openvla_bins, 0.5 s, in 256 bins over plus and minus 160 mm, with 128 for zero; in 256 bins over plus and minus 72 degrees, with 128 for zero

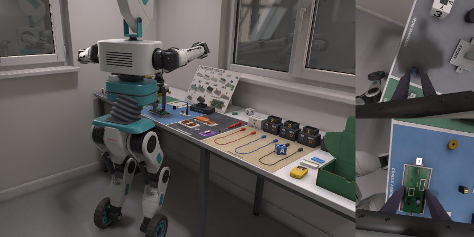R -123 -58 1955, -1 95 32, 77 -20 61, 64. L -487 -187 2339, -2 95 33, 35 -30 89, 28. Base. Camera 614, 2 -95 -32

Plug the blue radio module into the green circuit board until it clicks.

128 118 125 128 128 128 128 128 116 124 128 131 129 1 128 128 128
